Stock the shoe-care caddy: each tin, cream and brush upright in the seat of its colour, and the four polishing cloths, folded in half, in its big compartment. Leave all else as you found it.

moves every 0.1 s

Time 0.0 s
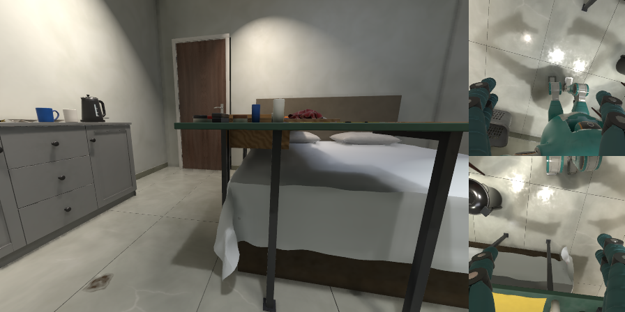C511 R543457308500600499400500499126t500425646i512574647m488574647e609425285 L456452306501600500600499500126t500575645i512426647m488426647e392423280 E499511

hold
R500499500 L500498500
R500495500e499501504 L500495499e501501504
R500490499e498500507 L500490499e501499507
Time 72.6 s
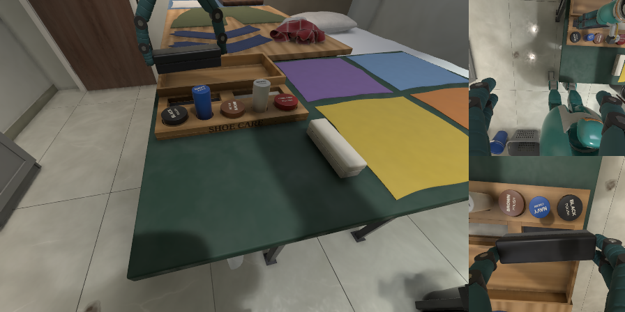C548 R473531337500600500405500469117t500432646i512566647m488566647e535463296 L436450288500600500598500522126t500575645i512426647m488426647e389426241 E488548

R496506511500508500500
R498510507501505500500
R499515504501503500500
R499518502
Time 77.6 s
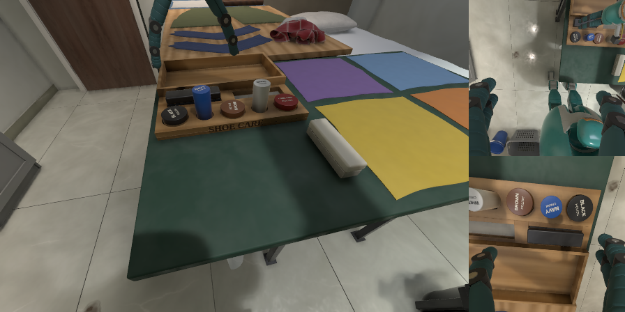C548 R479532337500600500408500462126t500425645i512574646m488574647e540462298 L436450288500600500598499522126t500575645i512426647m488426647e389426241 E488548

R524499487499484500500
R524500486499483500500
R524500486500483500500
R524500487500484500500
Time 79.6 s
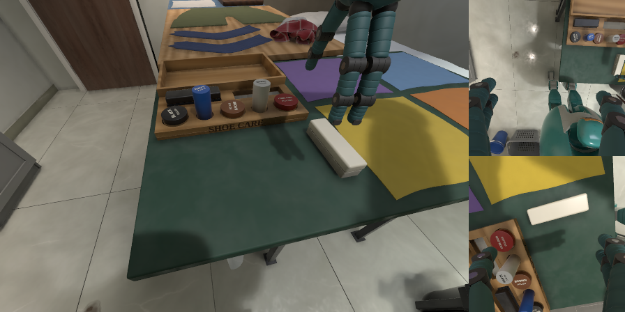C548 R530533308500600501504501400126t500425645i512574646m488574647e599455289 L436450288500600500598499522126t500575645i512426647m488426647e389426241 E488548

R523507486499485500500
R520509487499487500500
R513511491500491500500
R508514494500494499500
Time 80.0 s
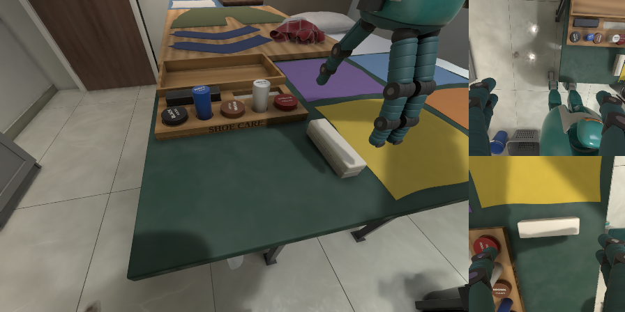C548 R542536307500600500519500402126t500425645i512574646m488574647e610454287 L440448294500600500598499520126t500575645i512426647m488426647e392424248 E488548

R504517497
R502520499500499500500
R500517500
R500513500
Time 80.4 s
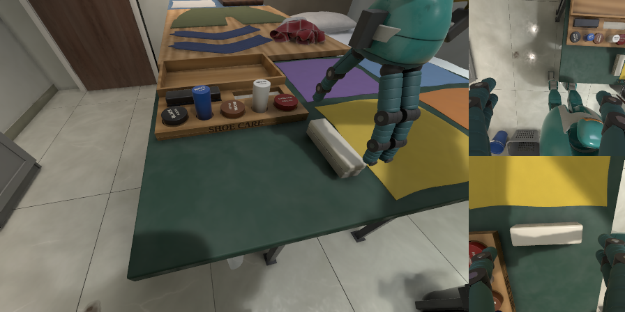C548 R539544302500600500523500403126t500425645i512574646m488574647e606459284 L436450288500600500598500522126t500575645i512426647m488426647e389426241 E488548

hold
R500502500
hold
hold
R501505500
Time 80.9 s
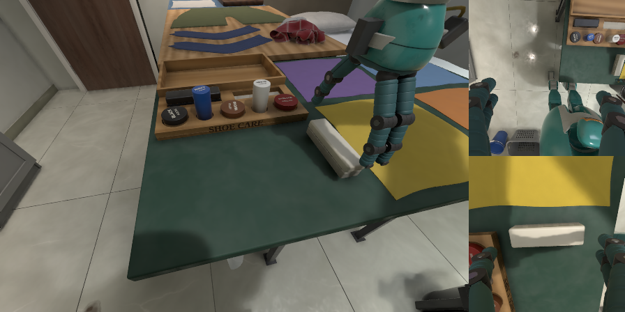C548 R539546303500600500522500403126t500425645i512574646m488574647e606460285 L436450288500600500598500522126t500575645i512426647m488426647e389426241 E488548

R501509500
R501511500
R501511500500501500500
R501510500
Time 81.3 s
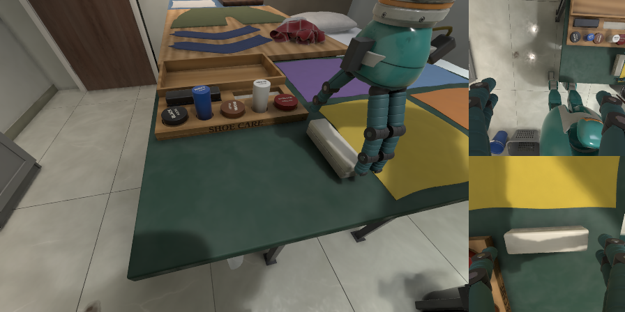C548 R539551303500600500522500402126t500425645i512574646m488574647e606462285 L436450288500600500598500522126t500575645i512426647m488426647e389426241 E488548

R500509500
R500508500
R500508500
R500508500
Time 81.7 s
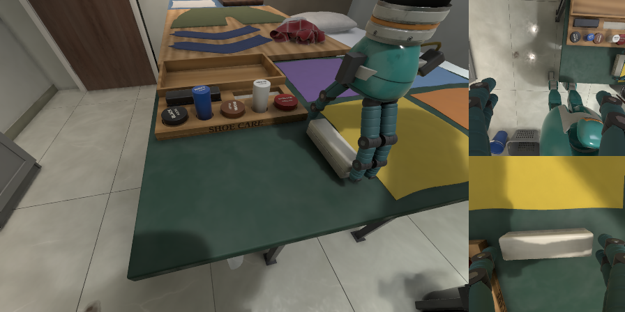C548 R539554303500600500521500402126t500425645i512574646m488574647e605465285 L436450288500600500598500522126t500575645i512426647m488426647e389426241 E488548

R500508500
hold
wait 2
Rt500505500i500494500m500495500
hold
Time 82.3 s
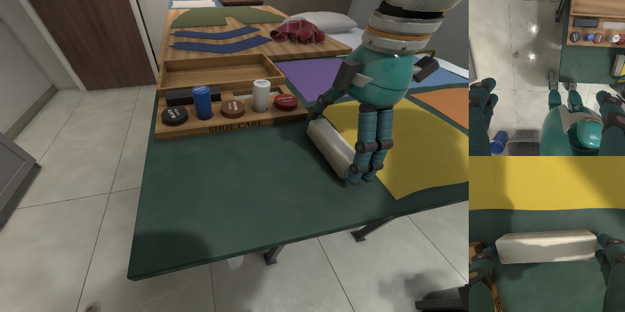C548 R539556303500600500522500402126t500425645i512574646m488574647e605466285 L436450288500600500598500522126t500575645i512426647m488426647e389426241 E488548

Rt500505500i500495500m500495500
Rt500504500i500495500m500496500
Rt500504500i500495500m500496500
Rt500499500i500499500m500499500
Rt500505502i500496501m500497501
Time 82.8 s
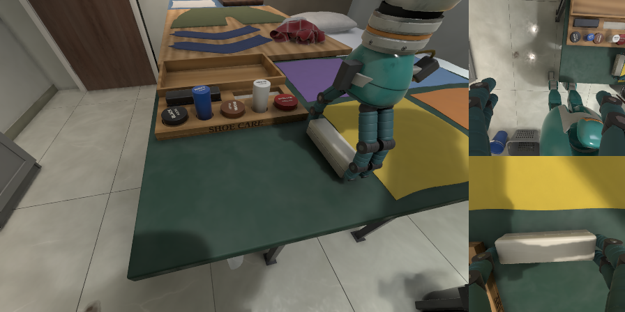C548 R539556303500600500522500402121t500429645i512567646m488567647e605466285 L436450288500600500598500522126t500575645i512426647m488426647e389426241 E488548

Rt500512504i500492503m500493503
Rt500516504i500489503m500490503
hold
Ri500488502m500488502
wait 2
R500495500m500489502
R500488500
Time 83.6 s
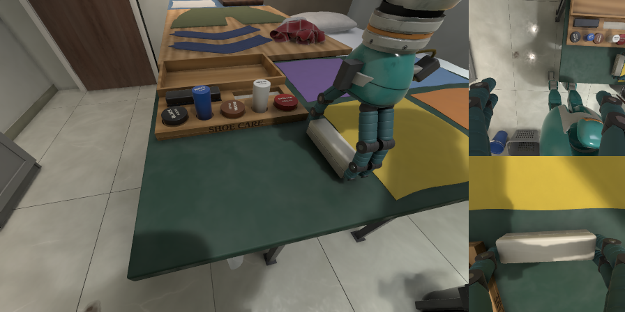C548 R539556302500600500522500402117t500431646i512566647m488566647e605465285 L436450288500600500598500522126t500575645i512426647m488426647e389426241 E488548

R500482501
R500479500
R500479501500501500500e501486498
R499481501500503500500e500487499
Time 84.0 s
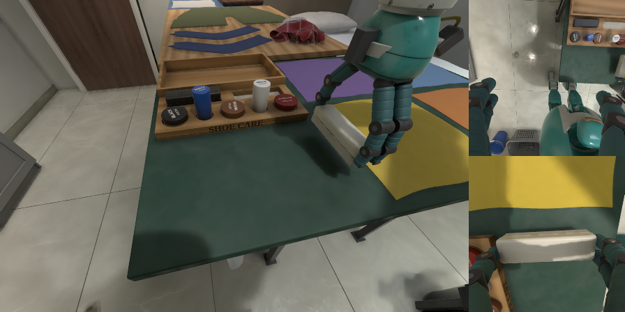C548 R539547303500600500521500402117t500432646i512566647m488566647e606461284 L436450288500600500598500522126t500575645i512426647m488426647e389426241 E488548

R498481503500507500500
R497481504499511500500
R496479507500513500500
R495478507500515500500
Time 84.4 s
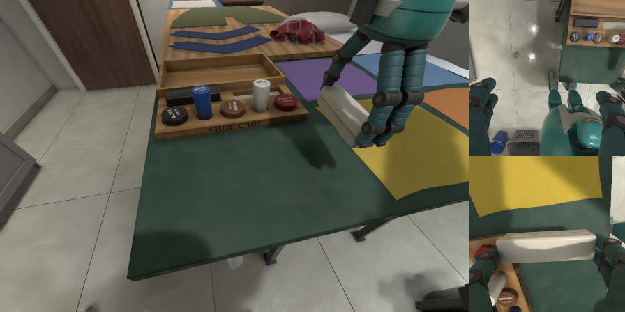C548 R538538305500600500507500400117t500432646i512566647m488566647e606456284 L436450288500600500598500522126t500575645i512426647m488426647e389426241 E488548

R494479508500516500500
R494482510500516500500
R492489513500516500500
R490495516500516500500
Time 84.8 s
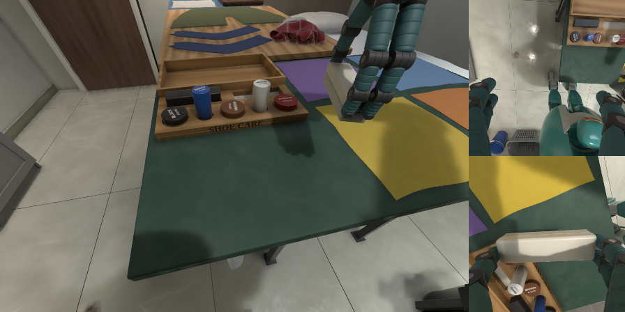C548 R535531309500600500483500401117t500432646i512566647m488566647e604454286 L436450288500600500598500522126t500575645i512426647m488426647e389426241 E488548

R488499519500516500500
R487500520500516500500
R487500520500516500500
R488499520500517500500e484500509
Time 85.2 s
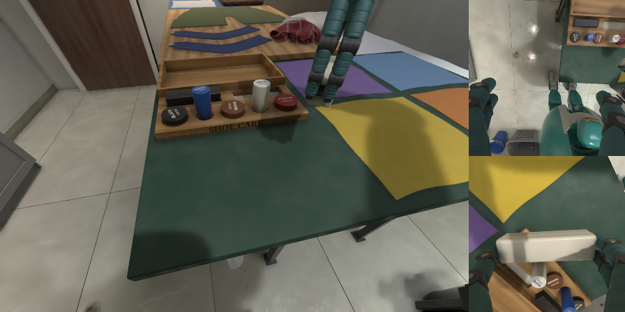C548 R530531317500600500460500408117t500432646i512566647m488566647e597455290 L436450288500600500598500522126t500575645i512426647m488426647e389426241 E488548

R489500519501516500500e484499508
R488500519501516501500
R488500519500516501500
R488500519500516500500
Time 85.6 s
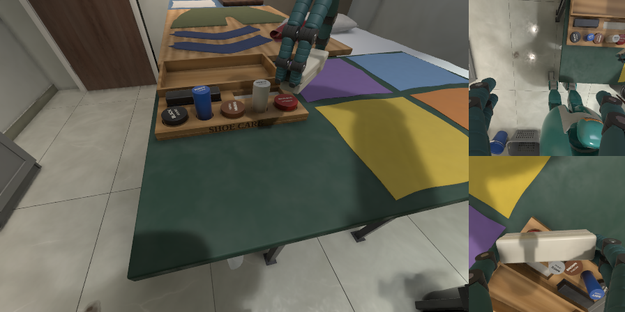C548 R525531324500600500441500419117t500432646i512566647m488566647e590456293 L436450288500600500598500522126t500575645i512426647m488426647e389426241 E488548

R488500520500516500500
R487499520501516500500
R488500519501516500500
R488500519500516500500
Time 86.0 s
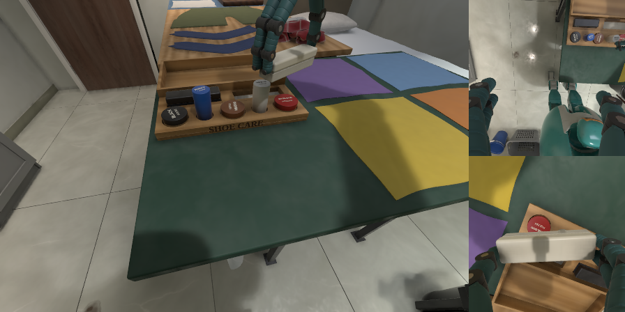C548 R519531334500600500422500438117t500432646i512566647m488566647e582458296 L436450288500600500598500522126t500575645i512426647m488426647e389426241 E488548

R488500519500516500500
R488499519500516500500
R488499519500516500500
R488500519501516500500
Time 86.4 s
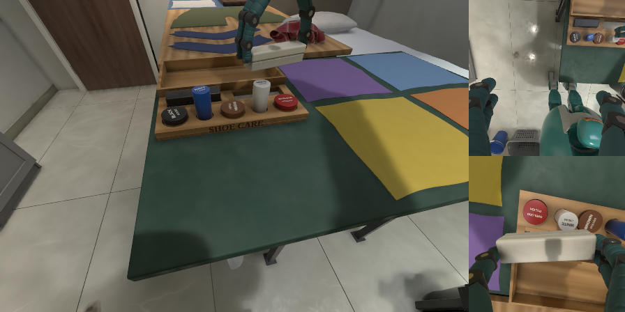C548 R514531342500600499409500459117t500432646i512566647m488566647e573460298 L436450288500600500598500522126t500575645i512426647m488426647e389426241 E488548

R490501517501514500500e480501503
R492502515500512500500e482501503
R494506510500508501500e487504502
R496512505500505500500
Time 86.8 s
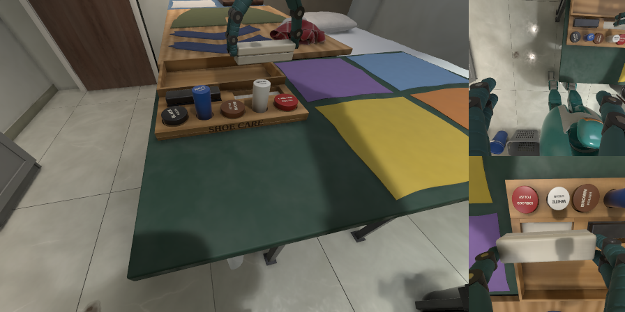C548 R510531348500600499403500474117t500432646i512566647m488566647e565461299 L436450288500600500598500522126t500575645i512426647m488426647e389426241 E488548

R498514503501502500500
R499519501
R500520501
R500520501
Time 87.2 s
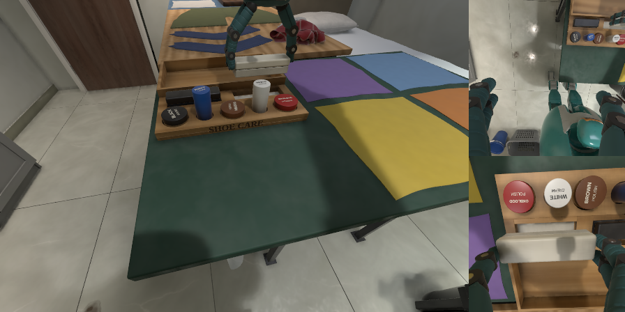C548 R515538354500600500402500479117t500432646i512566647m488566647e568464303 L440448294500600500598500520126t500575645i512426647m488426647e393424248 E488548

R500521500
R500519500
R500516500500501500500
R500512500
